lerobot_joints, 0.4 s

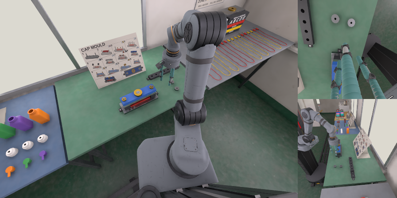R joints 14 -14 16 112 -16 61 2, 526 -31 155, -1 1 -100, -31 -95 0, 60. Torso joints 722. Base. Head -8 57. Camera 9 159 743, 54 -7 -84, -13 -99 0
{"j1.pos": 13.6, "j2.pos": -14.3, "j3.pos": 15.8, "j4.pos": 112.4, "j5.pos": -16.0, "j6.pos": 61.3, "j7.pos": 2.2, "grip.pos": 47, "t1.pos": 722.3, "forward.pos": 0.0, "left.pos": 0.0, "turn_left.pos": 0.0, "pan.pos": -7.6, "tilt.pos": 56.8}

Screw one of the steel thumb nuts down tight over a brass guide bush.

{"j1.pos": 22.0, "j2.pos": -14.7, "j3.pos": 21.3, "j4.pos": 107.1, "j5.pos": -16.2, "j6.pos": 60.6, "j7.pos": -22.3, "grip.pos": 47, "t1.pos": 722.3, "forward.pos": 0.0, "left.pos": 0.0, "turn_left.pos": 0.0, "pan.pos": -7.7, "tilt.pos": 56.8}
